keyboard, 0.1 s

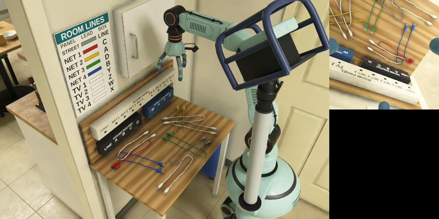R 42 687 1092, 0 100 -4, -65 -2 -76, 123, tips 0 -70 147, 60 35 147, -60 35 147. Base. Camera 1200, 0 64 76, 100 1 0

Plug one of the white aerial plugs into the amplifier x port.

> f16 w10 k2 e2 j1 x16 thumb 0 1 0 index -3 -1 0 middle 3 -1 0
